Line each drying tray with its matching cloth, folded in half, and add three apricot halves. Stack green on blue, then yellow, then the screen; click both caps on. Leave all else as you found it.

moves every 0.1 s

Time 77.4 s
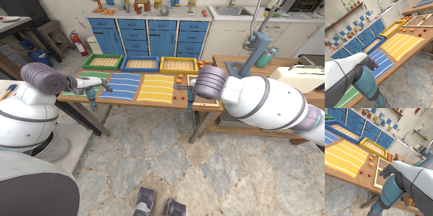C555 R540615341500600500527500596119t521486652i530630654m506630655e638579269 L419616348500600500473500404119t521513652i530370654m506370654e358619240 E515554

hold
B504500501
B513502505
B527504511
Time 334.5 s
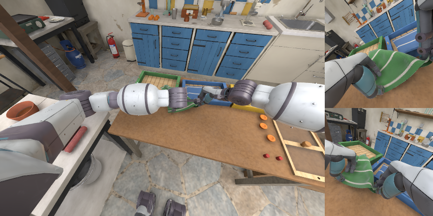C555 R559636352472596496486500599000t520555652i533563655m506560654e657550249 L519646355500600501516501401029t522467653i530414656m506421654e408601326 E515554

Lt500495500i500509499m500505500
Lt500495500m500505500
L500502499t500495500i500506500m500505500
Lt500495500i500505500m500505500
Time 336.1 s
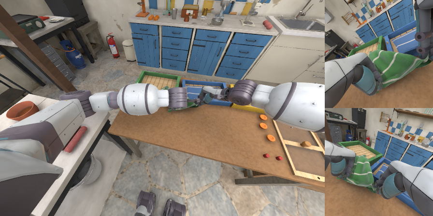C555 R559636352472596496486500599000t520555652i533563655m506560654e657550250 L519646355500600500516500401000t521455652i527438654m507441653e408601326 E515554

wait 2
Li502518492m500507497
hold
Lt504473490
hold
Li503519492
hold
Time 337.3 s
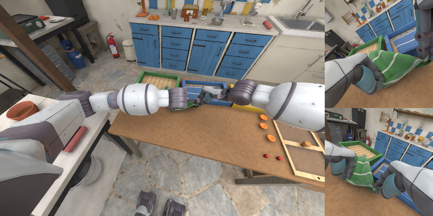C555 R559636352472596496486500599000t520555652i533563655m506560654e657550250 L519646355500600500516500401000t520453652i532440654m507440654e408601325 E515554

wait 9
L500500500
L499499501
L499496501501501500500
L499492500
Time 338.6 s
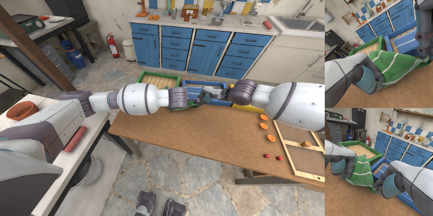C555 R559636352472596496486500599000t520555652i533563655m506560654e657550249 L518645355500600500516500401000t520453652i532440654m506440654e407601325 E515554

L500489500
L499489500500501500500
L497488500500502500500
L495487499500502500500
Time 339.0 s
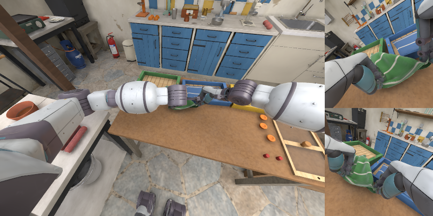C555 R559636352472596496486500599000t520555652i533563655m506560654e657550249 L518641355500600501514501401000t520453652i532440654m506440654e407599326 E515554

L495486499500503500500
L495487499
L496490500500502500500e494491503
L497494501
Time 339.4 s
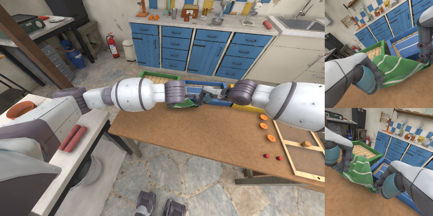C555 R559636352472596496486500599000t520555652i533563655m506560654e657550249 L516636354500600501511501401000t520453652i532440654m506440654e404596327 E515554

hold
hold
hold
R500499500 L500499500500501500500
R499497500500500499500 L499497500
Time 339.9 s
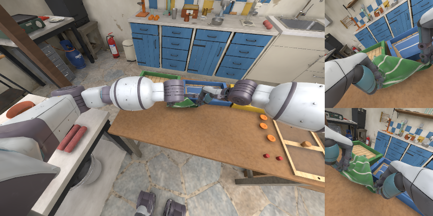C555 R559636352472596496486500599000t520555652i533563655m506560654e657550249 L515635354500600501510501400000t520453652i532440654m506440654e403595327 E515554

R498492499501502499500 L497492501501502500500
R496487499502503498500 L495488502502502500500
R495482498503504497500 L492482502503503500500
R493478497503505497500 L490478503503504500500
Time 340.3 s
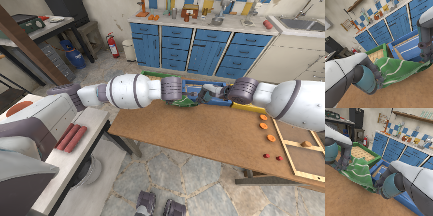C555 R558630351475597501491497600000t520555652i533563655m506560654e657550249 L513629355500600504506504400000t520453652i532440654m506440654e401593327 E515554

R493475498503506497500 L489476503503504500500
R492475498503505496500e499492503 L490477503503504501500e487484502
R492475498504505496500e498491505 L490477503503504501500e486483502
R493476498504505496500 L490475504503505500500
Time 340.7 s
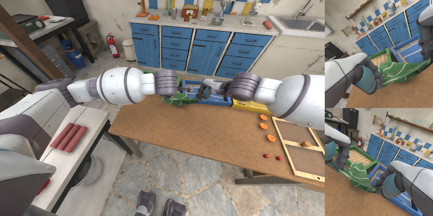C555 R555620351480598507498492600000t520555652i533563655m506560654e657547250 L509620357500600508500508400000t520453652i532440654m506440654e396587328 E515554

R493477497503506496500 L489476503503505500500
R492475498503505496500 L490475504503505500500
R491475499503505497500 L489476504503504500500
R491475500504505497500e494490512 L488476504503504500500
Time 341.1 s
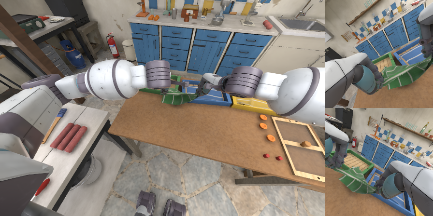C555 R553611350485598513505488599000t520555652i533563655m506560654e656545253 L505610358501599512494512401000t519453652i532441654m506440654e390582327 E515554

R489474501504505497500 L487475505504504500500
R487474502503504496500 L486475506504504500500e482481496
R485475503503503497500 L485475506504503500500e481481495
R484474504503503497500 L484474507503503499500e480482493
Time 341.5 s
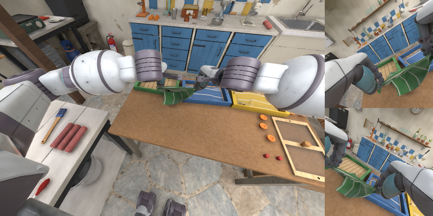C555 R548600352490598519510482598000t520555652i533563655m506559654e653541259 L500600361502598518489518402000t519453652i532441654m506440654e383575326 E515554

R484474504503504497500 L484474507503503499500e480483492
R484474504503504497500 L484474507503503500500
R484473505504503497500 L484473507504503499500
R484474504504503497500e485485521 L484474507504503499500
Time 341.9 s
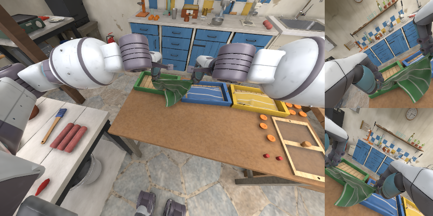C555 R541589354495597524514477596000t520555652i533563655m506559654e648536267 L493589364504597522485523404000t519453652i532441654m506440654e375568322 E515554

R484474504504504497500e485483521 L484475507504503499500
R483474504503504497500e483483522 L484474507504503500500
R484474505503503497500e482485521 L484474507504503500500
R484475505503503497500e482483520 L484475508503503499500
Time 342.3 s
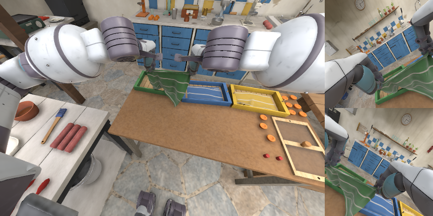C555 R535579355500596528518472594000t520555652i533563655m506559654e642530276 L487579367505596527482528406000t519453652i532441654m506440654e368562318 E515554

R484478506503503497500 L482478509503503499500
R482480507503503497500 L481480510503502499500
R480486509502503498500 L480487510503502500500
R479488511502502498500 L479489513i497516493
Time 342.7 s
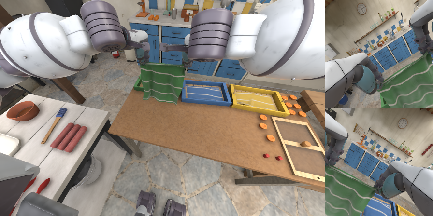C555 R528572359504595532521468593000t520555652i533563655m506560654e633525285 L480572371506595531479532408000t519453652i531441654m506440654e361558312 E515554

R479491512502502498500e477492521 L478491514502501499500t505474490
R479492512e478491519 L478492513502501499500
R479492512502501499500e476490518 L477492513502502499500i500518492
R479492512502501499500 L477492513502502499500
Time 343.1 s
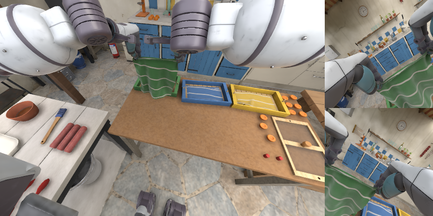C555 R519568364507594534522466591000t520555652i533563655m506560654e624522292 L472568376508594533477534409000t518454652i528441654m506440654e353554305 E515554

R479491512502502498500 L478492514502501499500t506473489
R480492512502502498500 L479492513502501500500e484488481
R482494510 L481494512502501500500
R486495508501501499500 L484495510
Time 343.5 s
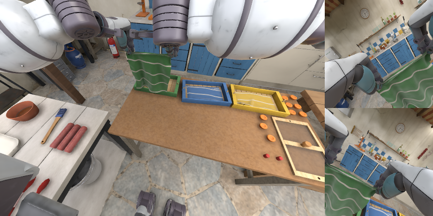C555 R512565368509593535523464590000t520555652i533563655m506559654e615519299 L464565381509593535476536410000t518454652i528441654m506440654e347550298 E515554

R492497505 L490498506
R497498503 L495498503
R500500501501500500500
L500500501501500500500
